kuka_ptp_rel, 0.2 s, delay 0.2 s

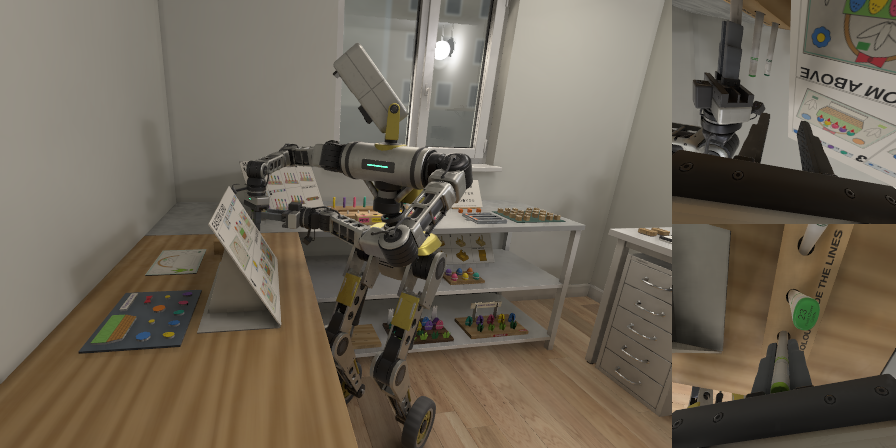R joints 105 109 -113 132 -101 84 -140, 255 -411 92, 4 -1 -100, -27 -96 0, 11. L joints 56 -3 -98 102 -33 -39 -93, 307 -286 177, 39 -92 0, 92 39 0, 34. Torso joints 356. Base. Camera 1081 583 495, -76 -58 -29, -61 79 4

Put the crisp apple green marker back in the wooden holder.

R: PTP_REL {A1 -0.03, A2 -0.01, A3 -0.03, A4 -0.01, A5 -0.05, A6 -0.09, A7 0.01}
R: GRIP(25.9)
